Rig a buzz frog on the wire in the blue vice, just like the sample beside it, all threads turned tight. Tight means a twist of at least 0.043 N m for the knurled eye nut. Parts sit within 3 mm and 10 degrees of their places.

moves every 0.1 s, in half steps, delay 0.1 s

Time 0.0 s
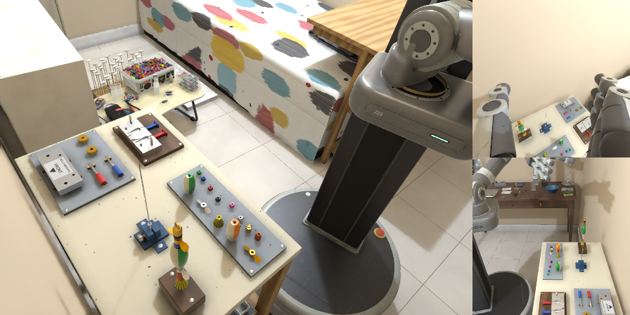C546 R495525355406529482481500598152t500408676i530590678m500590678r470590678e645536327

hold
Ri500503499r500503499
Ri500513494r500513494
Ri500521490r500521490
Ri500528482r500528482
Ri500521485r500521485
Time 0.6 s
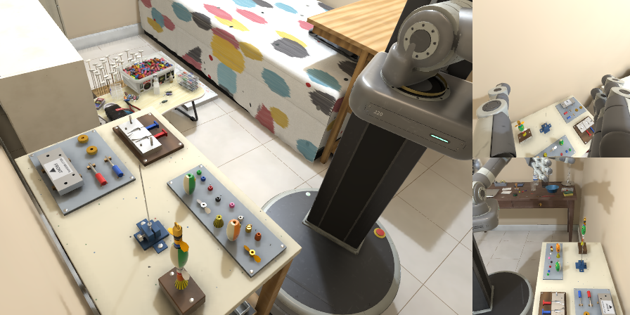C546 R495525355406529482481500598152t500408676i530606671m500590678r470606671e645536327

Ri500512490r500512490
hold
Ri500508494r500508494
Rt500501500i500507494m500499500r500507494
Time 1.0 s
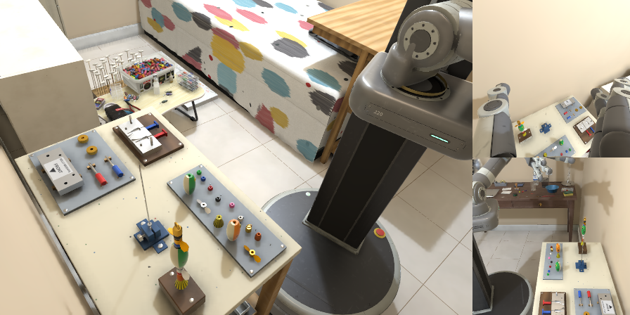C546 R495525355406529482481500598152t500407676i530618663m500590678r470618663e645536327

R500510500501502497500t500509500m500491500
R501526497502508493500t500512500i500503497m500488500r500503497
R501546496502514487500t500511500m500489500
R502566493504518480500t500509499m500490499
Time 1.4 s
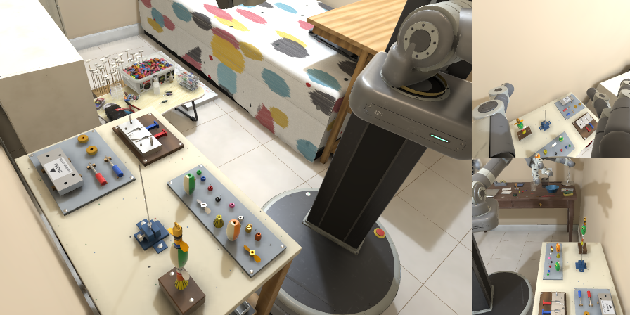C546 R496529354407533486485500599140t500416677i530624658m500580679r470624658e645539326

R503578495505522475500t500508499m500489499
R503582495502524474500t500507500m500489500
R502582493502524474500t500507500m500488500
R502582493500524475500t500507500m500488500
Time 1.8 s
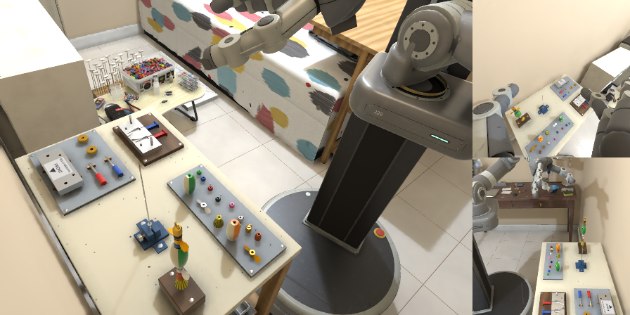C546 R496547353413549502502499600119t500425676i530625657m500568678r470625657e644548323

R502582493500524475500t500507500m500488500
R502582493498522473500t500508500m500488500
R502580493496522474500t500508500m500488500
R503580495496524474500t500509500m500488500
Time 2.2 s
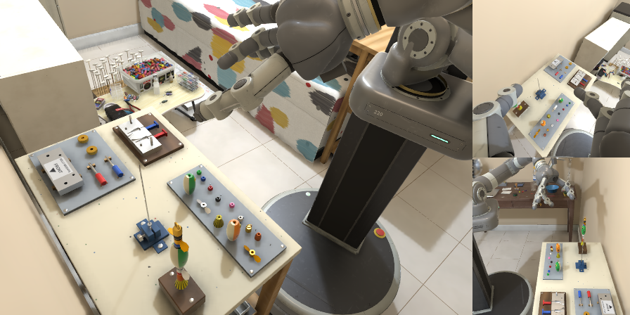C546 R497566352425565516520499598098t500433676i530625657m500554678r470625657e639556320

R503574495496522476500t500509500m500488500
R501564496495518478500t500510500m500488500e468506487
R501546496495512485500t500510500m500488500
R501528497497508491500t500510500m500488500
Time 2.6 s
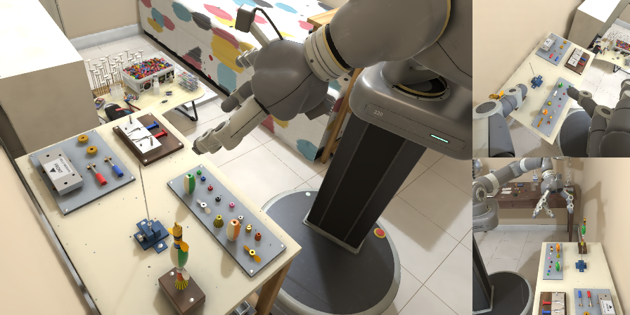C546 R498582352440576525536497593074t500443676i530625657m500540678r470625657e632559317

R501514497498504494500t500510500m500488500
R500508500t500511500m500488500
R498504501499500498500t500512500m500495500
Rt500512500m500495500
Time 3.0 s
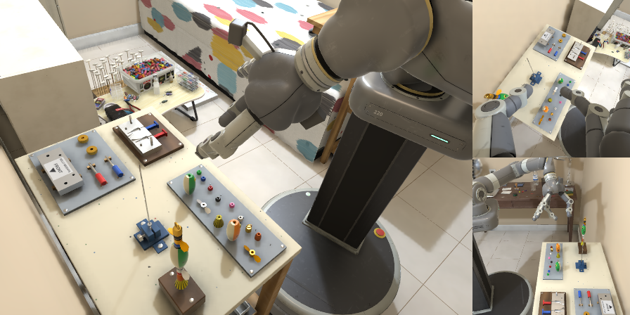C546 R498585351444578526538497592049t500454676i530625657m500526678r470625657e630559317

Rt500513500
Rt500513499
Rt500513499
Rt500503499i500499501m500495499r500499501
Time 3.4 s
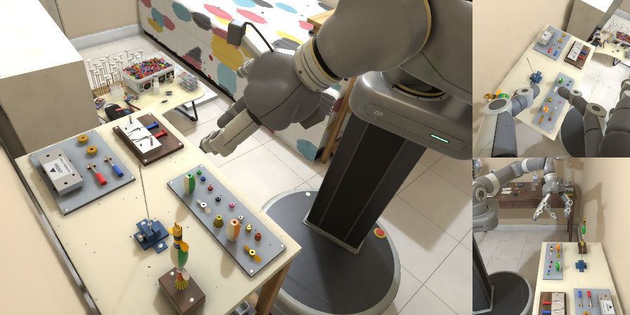C546 R498585351444579526538497592032t500467676i530625657m500523678r470625657e630559317

Rt500501500i500501500m500499500r500501500 B498500500
Rt500501500m500499500 B488500500
Rt500505499i500497502m500496498r500497502 B473500500
Rt500505500i500499501m500502500r500499501 B462500499
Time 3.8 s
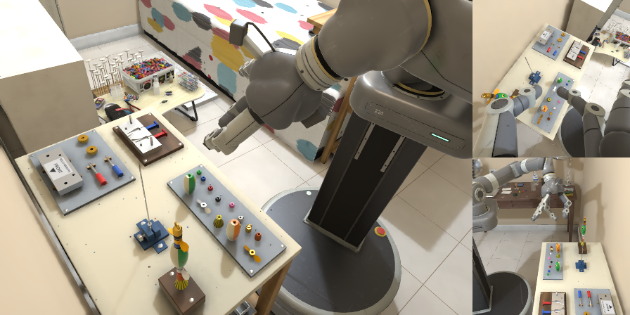C546 R499585353444579526538497592027t500471676i530625657m500521678r470625657e631559318

Rt500502499m500498499 B462500499
R500500500t500500501m500504501 B472500500
Rt500501501m500502501 B487500500
hold
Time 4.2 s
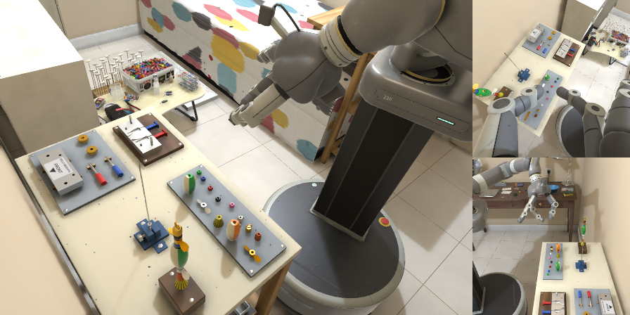C546 R508584366444579525538497592024t500474676i530624658m500521677r470624658e639559331

hold
Rt500501500
hold
hold
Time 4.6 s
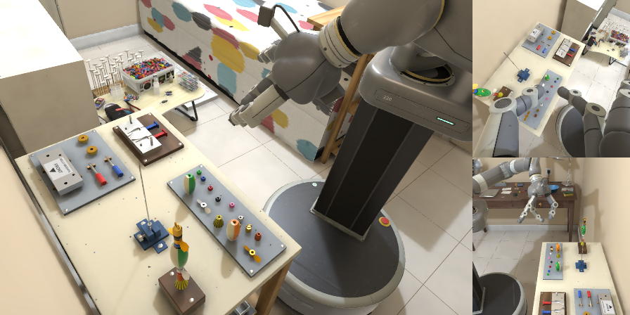C546 R508585366444579526538497592024t500475676i530624657m500522678r470624657e640559331

hold
R497518497500502500500
R495538491500504500500
R492562482501506502500
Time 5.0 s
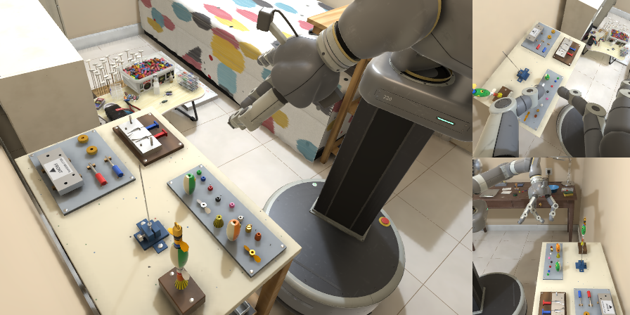C546 R507587366444579526539497592024t500475676i530624657m500522678r470624657e639560331

R489580478501508502500
R488590477501508502500
R488594477501508502500
R488592477501510502500e490580509
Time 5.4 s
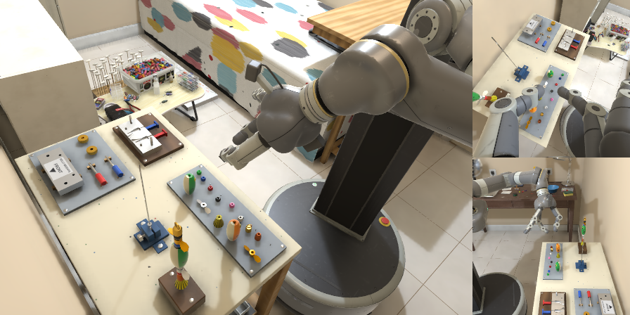C546 R505606361445578530545497589024t500475676i530624657m500522678r470624657e639574331

R488592477501510502500e487578513
R488590477500508500500e492548509
R489582480500506500500e497516503
R494560487500504500500e500500500
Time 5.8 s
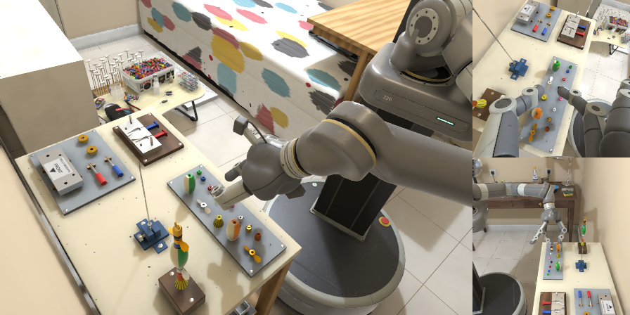C546 R502626356446577535551496586024t500475676i530624657m500522678r470624657e637590333

R497538492500502500500e501488497
R499520496e503488497
R500508500
R500502500
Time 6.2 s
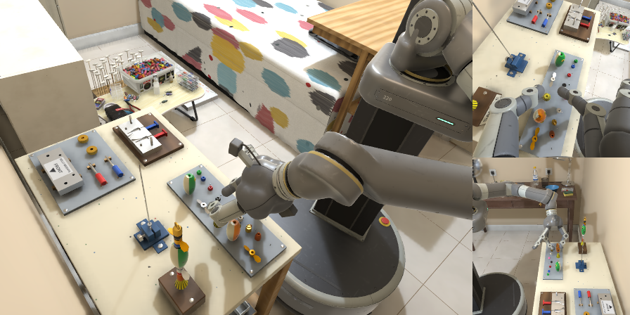C546 R501634354447577536553496585024t500475676i530624657m500522678r470624657e637589333

hold
hold
R501516496
R503534491e503504503
R502546493e504496501
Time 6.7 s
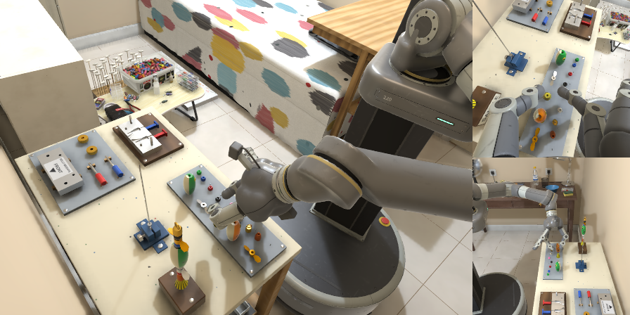C546 R502636354447577536553496585024t500475676i530624657m500522678r470624657e637589333

R501550496e503504501
R500548500e498504501
R500542500t500505500m500496500e499494498
R502528499t500506500m500495500e499492498
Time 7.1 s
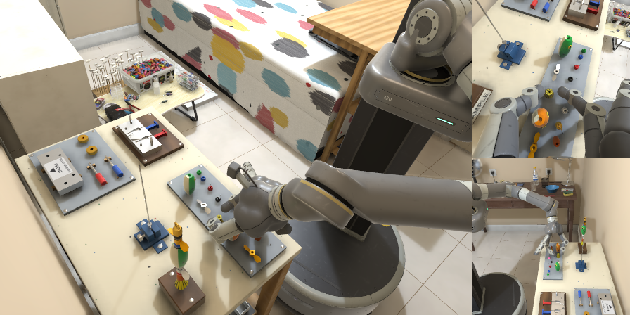C546 R502647353447577536553496585024t500475676i530624657m500522678r470624657e637590334

R500512500m500495500
R501510502t500506500m500495500
Rt500506499m500495500
Rt500506500m500495500
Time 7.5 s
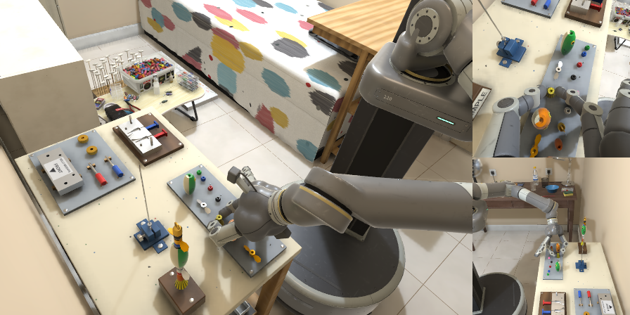C546 R501649352446576535552498585014t500479677i530624657m500517678r470624657e637589333

Rt500503499m500498499
R502508506t500506498i500498502m500494497r500498502
R502502506t500508497i500493506m500491496r500493506
R501490504i500490508m500492497r500490508
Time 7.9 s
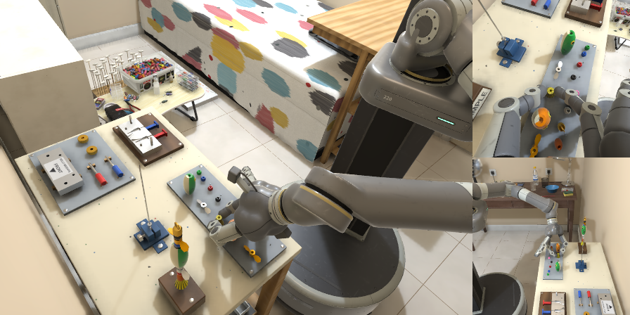C546 R502649352446576535552498585012t500480677i530624658m500515678r470624658e637589334

R492468501501494497500i500491507m500492497r500491507
R485444499502486499500i500492506m500494498r500492506
R474426498502478499500t500504499i500492505r500492505
R465414497500470500500t500503499i500492505m500498499r500492505
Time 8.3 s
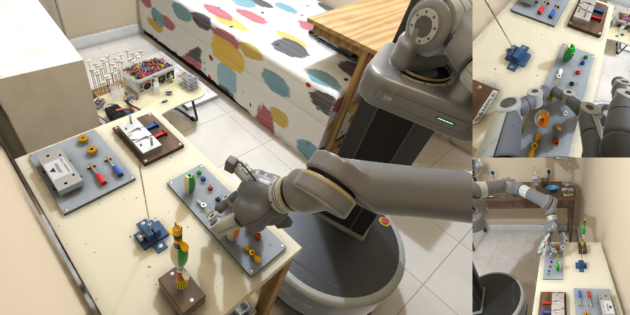C546 R499640352444577532546496589000t500486675i530613666m500509676r470613666e637583332

R461414496500466500500t500500501i500513490m500502502r500513490e481424487
R461416496500466500500t500502501m500500502
R460416494500466500500
R460416494499466503500t500503501m500497501
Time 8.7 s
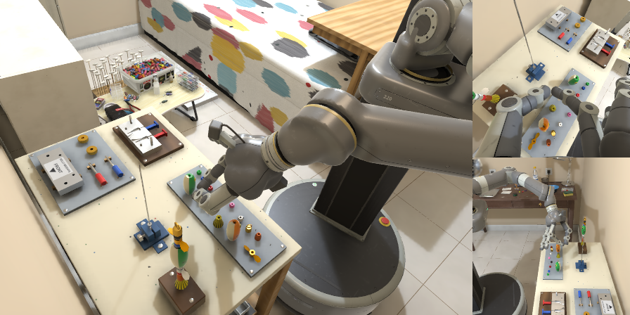C546 R490621351438577517522496598000t500487675i530622660m500510677r470622660e632566329

R461418496499466503500t500504500
R470438497500474500500t500502499i500499500m500496498r500499500
R485472499t500504498i500496504m500494497r500496504
Rt500503499i500493506m500494498r500493506
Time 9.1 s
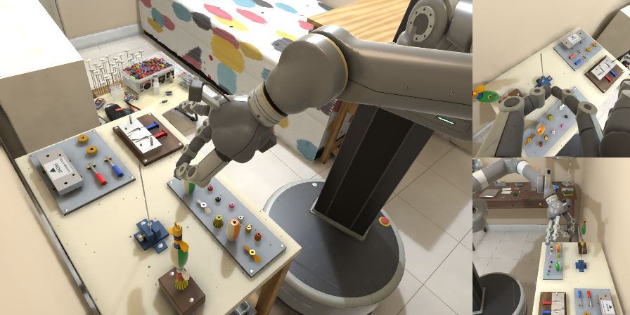C546 R483606350436577503501497600000t500489676i530623658m500509678r470623658e625546330

Ri500493506r500493506
Ri500494505r500494505
Ri500496503m500495498r500496503
R504510501500504500500t500500499i500499500m500499498r500499500
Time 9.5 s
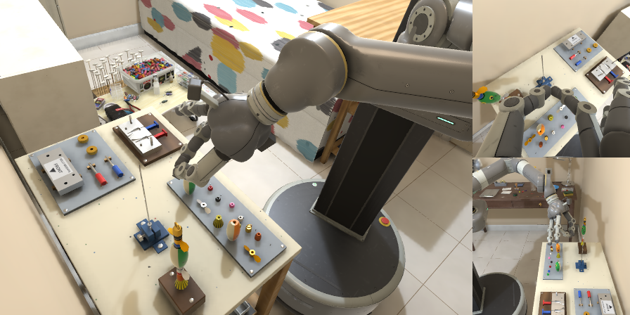C546 R483606350436577503501496600000t500489676i530616664m500508678r470616664e624545330

R513524502500510500500t500492500i500505496m500508500r500505496
R524542503500520500500t500486500i500509492m500515500r500509492
R533558504500528500500i500509493r500509493
R537568503500530500500
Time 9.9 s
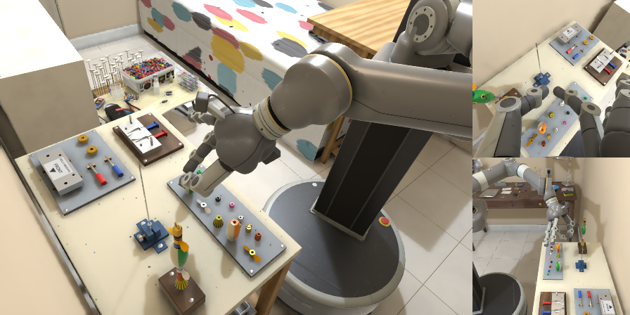C546 R487613350437577510512497599013t500481676i530621660m500517678r470621660e627551329

R535570505500530500500
R536570507500532500500e525586506
R538570506502532499500m500501500e522584510
R535568505502530499500e514566510
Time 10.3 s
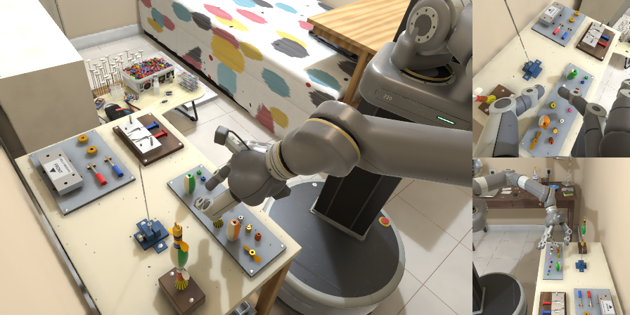C546 R495628352441577525535497593025t500475676i530625657m500523678r470625657e634569330

R533564504500528500500
R524550503500520500500
R513534502499512498500
R504520501
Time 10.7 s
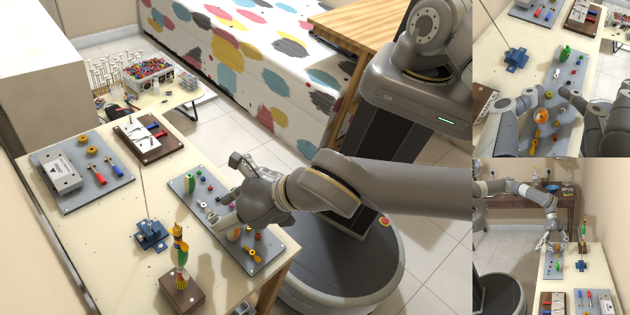C546 R502641353446576536552497585026t500475676i530625657m500524678r470625657e638582332

R500510500
R500504500
hold
hold
R497510499
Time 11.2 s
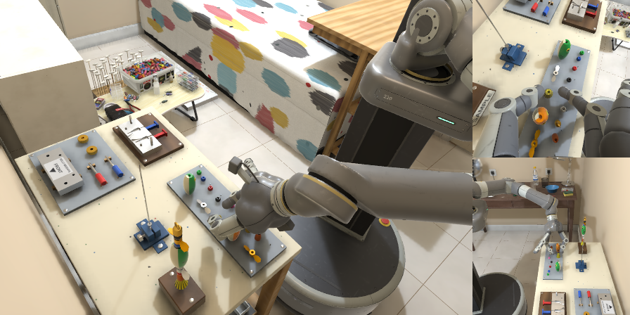C546 R502643353447577536553497585026t500475676i530625657m500524678r470625657e637584332

R497520497
R497524497
R499522498t500505500m500495500
R500516500
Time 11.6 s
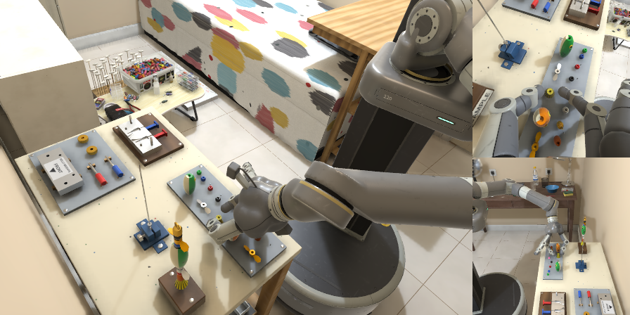C546 R501646352447577536553497585026t500475676i530625657m500524678r470625657e637586333

R500510500t500506500m500495500
Rt500506500m500495500
Rt500505500m500495500
R501502502t500506500m500495500
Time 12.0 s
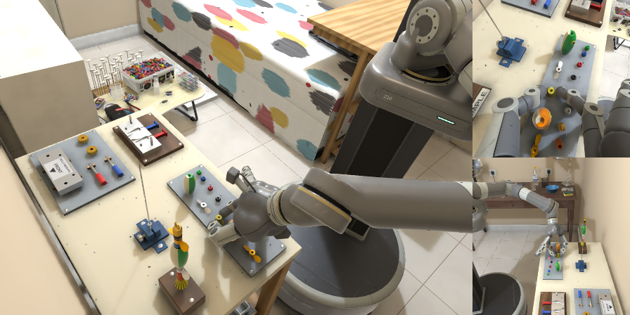C546 R501649352447577536553497585016t500480676i530625657m500518678r470625657e637587333

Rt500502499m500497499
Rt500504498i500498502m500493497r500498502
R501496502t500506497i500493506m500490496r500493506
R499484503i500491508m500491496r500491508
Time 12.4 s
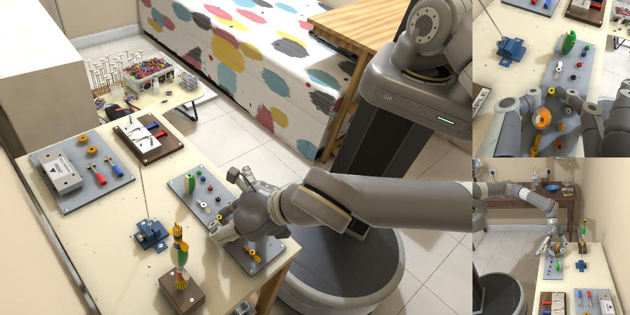C546 R501649352447577536553497585012t500481676i530624658m500516678r470624658e637587333

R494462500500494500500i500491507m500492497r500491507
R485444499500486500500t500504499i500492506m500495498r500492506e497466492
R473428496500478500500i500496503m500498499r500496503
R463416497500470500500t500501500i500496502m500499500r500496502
